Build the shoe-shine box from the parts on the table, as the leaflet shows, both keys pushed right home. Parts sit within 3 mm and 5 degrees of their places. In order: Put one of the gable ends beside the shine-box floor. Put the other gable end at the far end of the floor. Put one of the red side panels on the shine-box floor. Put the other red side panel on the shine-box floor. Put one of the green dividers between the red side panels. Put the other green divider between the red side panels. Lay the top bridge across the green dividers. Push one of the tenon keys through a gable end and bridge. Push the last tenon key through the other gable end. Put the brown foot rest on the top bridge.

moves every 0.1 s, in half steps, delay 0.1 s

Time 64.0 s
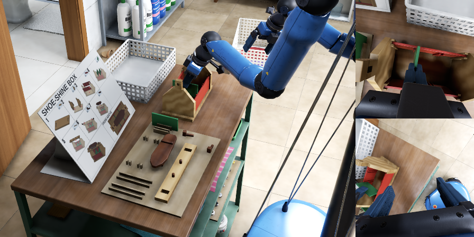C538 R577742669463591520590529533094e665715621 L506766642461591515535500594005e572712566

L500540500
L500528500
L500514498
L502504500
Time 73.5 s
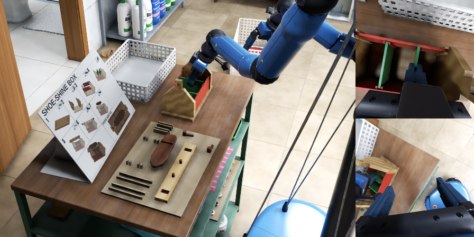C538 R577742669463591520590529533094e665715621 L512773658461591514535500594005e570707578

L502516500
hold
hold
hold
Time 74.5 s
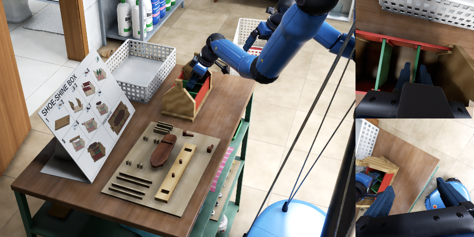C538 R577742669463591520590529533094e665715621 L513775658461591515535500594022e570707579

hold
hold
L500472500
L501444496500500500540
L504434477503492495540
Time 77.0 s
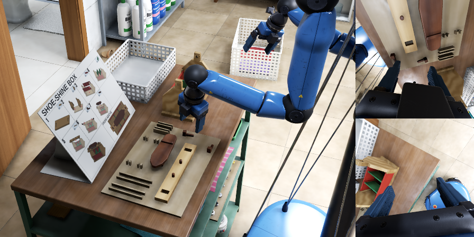C538 R577742669463591520590530533094e665715621 L510760570498597522427483566064e589717541

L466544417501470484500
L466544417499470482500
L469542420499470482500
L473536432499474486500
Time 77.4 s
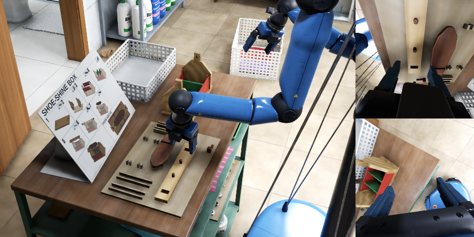C538 R577742669463591520590530533094e665715621 L503770552506597524412493547064e581717541

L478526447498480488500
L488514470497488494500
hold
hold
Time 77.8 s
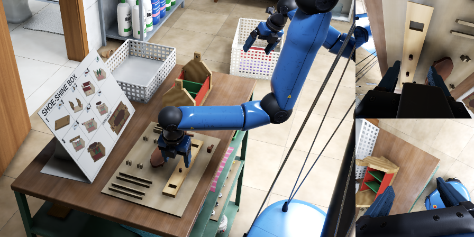C538 R577742669463591520590529533094e665715621 L500775542509596525406500535064e574716539

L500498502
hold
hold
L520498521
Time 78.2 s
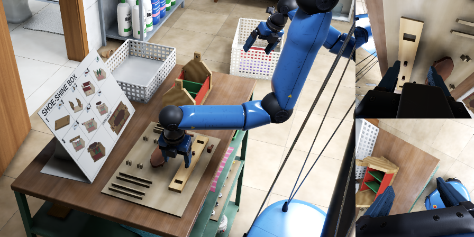C538 R577742669463591520590530533094e665715621 L500775543509597524406500535064e574716539

L540496541500502500500
L550498550
L547502546
L530502527
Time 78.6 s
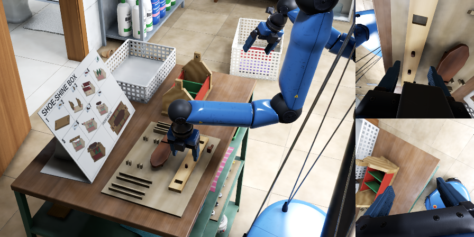C538 R577742669463591520590529533094e665715621 L508775551509597524407500536064e581717540

L508500509
hold
hold
hold
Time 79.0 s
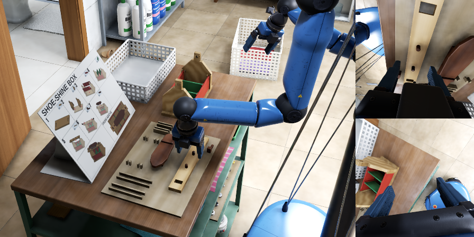C538 R577742669463591520590529533094e665715621 L510775554509597524407500536064e585717541

hold
hold
hold
L500524500
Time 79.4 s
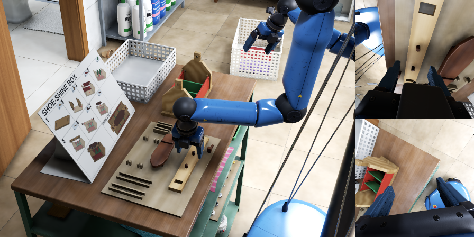C538 R577742669463591520590530533094e665715621 L510775554509597524407500536064e585717541

L500548500
L502552500
L500544500
L500526500
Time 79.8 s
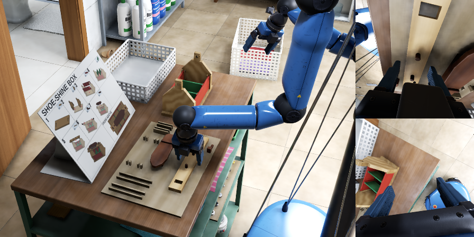C538 R577742669463591520590529533094e665715621 L510784554509597524407500536064e584717541

hold
L500500500500500500500
L500500500500500500460
L500500500500500500460
L500498500500500500460
hold
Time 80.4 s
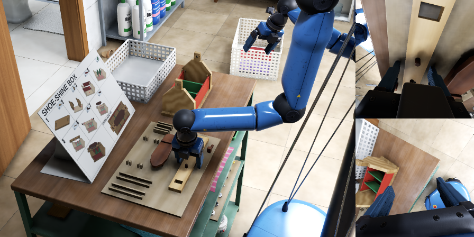C538 R577742669463591520590529533094e665715621 L510786554509597524407500536064e584717541

hold
L502500500500500500460
L500500500500500500490
L500500500500500500490
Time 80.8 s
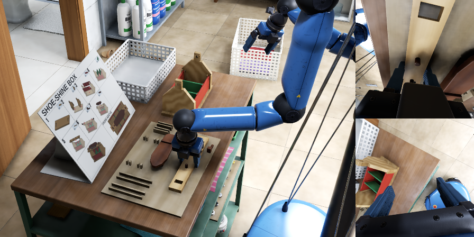C538 R577742669463591520590529533094e665715621 L510786554509597524407500536043e584717541

L500500500500500500490
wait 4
L500470510
L499440525500500502500
L499426547503500504500
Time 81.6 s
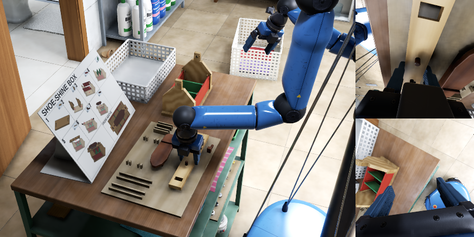C538 R577742669463591520590529533094e665715621 L510782555509597524407500536043e584717541

L500424565505500505500
L500426573505500505500
L500430577505498505500
L497430580505498507500
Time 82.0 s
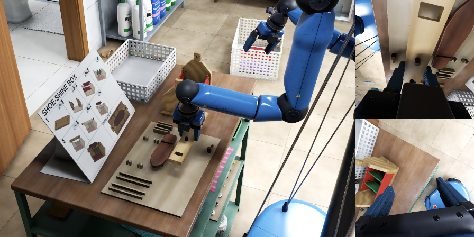C538 R577742669463591520590529533094e665715621 L510766569505596526407495536043e586717541

L497430580505498507500
L499432580505498505500
L499434582505500505500
L498438586505500505500
